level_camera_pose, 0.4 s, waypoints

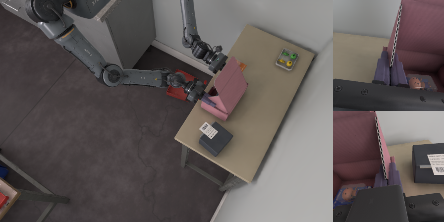R 188 1150 498, 83 16 -53, -53 -2 -85, 6. L 296 1149 652, 79 16 -60, -61 2 -79, 6. Base. Camera 2040, -3 93 37, 100 4 0
R547788374583516447447498415006 L574787413579516440439502421006 B500500500

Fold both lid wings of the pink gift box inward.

R547788374584516448447498415000 L574787413579516440439503421022
